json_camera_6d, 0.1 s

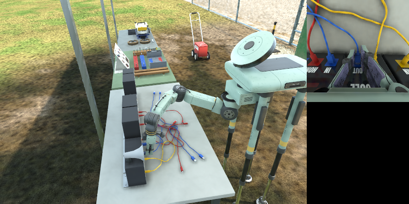R -27 302 1267, -9 85 51, 14 52 -84, 15. Base. Camera 1808, -7 -84 -53
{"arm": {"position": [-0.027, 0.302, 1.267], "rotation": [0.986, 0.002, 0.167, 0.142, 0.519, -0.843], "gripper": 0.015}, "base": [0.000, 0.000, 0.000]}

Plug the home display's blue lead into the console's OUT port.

{"arm": {"position": [-0.037, 0.303, 1.265], "rotation": [0.984, 0.015, 0.175, 0.142, 0.517, -0.844], "gripper": 0.000}, "base": [0.000, 0.000, 0.000]}
